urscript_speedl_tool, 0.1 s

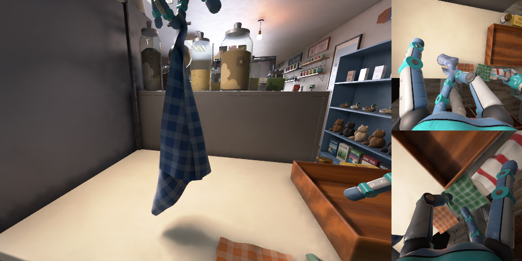R 310 150 163, 7 96 27, -25 28 -93, 26, tips 0 -20 123, 90 0 114, 0 20 123, -96 0 109. L -27 -118 292, 22 90 39, 76 -41 51, 0, tips 0 0 123, 75 0 122, 0 -8 126, -83 0 119. Base. Head 14 14. Camera 322, 0 25 97, 100 0 0

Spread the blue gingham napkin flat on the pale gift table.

speedl(in_tool([0.000, 0.000, 0.000, 0.00, 0.00, 0.00]), a=5) # right
rq_move(202) # right
set_thumb([0.000, 0.000, 0.000]) # right
set_index([0.000, 0.000, 0.000]) # right
set_middle([0.000, 0.000, 0.000]) # right
set_ring([0.000, 0.000, 0.000]) # right
speedl(in_tool([-0.004, 0.001, 0.002, 0.03, -0.01, -0.57]), a=5) # left
rq_move(255) # left
set_thumb([0.000, 0.000, 0.000]) # left
set_index([0.000, 0.000, 0.000]) # left
set_middle([0.000, 0.000, 0.000]) # left
set_ring([0.000, 0.000, 0.000]) # left
set_base([0.000, 0.000, 0.00])
set_head([0.00, 0.00])
